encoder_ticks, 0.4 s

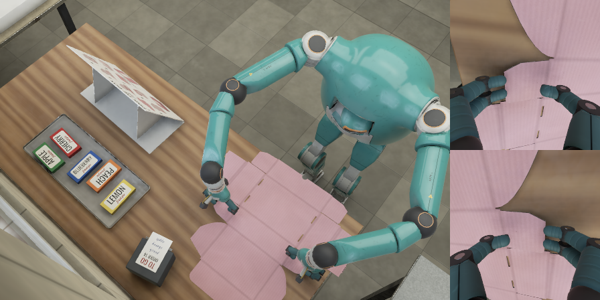R joints 102 47 -72 57 -82 80 -60, 649 -161 17, -1 20 -98, 3 -98 -20, 49, tips 0 -31 129, 12 35 132, -12 35 132. L joints 97 49 -65 65 -88 81 -52, 636 165 17, 1 -19 -98, 4 -98 19, 49, tips 0 31 129, 12 -35 133, -12 -35 132. Torso joints 397. Base. Camera 1028 188 1479, -34 -30 -89, -65 76 -1
3205,2579,1226,2702,1115,2956,1365,49,0,-31,129,12,35,132,-12,35,132,3154,2610,1306,2792,1045,2974,1457,49,0,31,129,12,-35,133,-12,-35,132,397,0,0,2048

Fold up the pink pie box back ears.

3146,2610,1361,2684,1278,2928,1264,39,0,-31,130,12,24,129,-12,24,129,3088,2643,1439,2786,1208,2918,1364,39,0,31,129,12,-24,129,-12,-24,129,397,0,0,2048
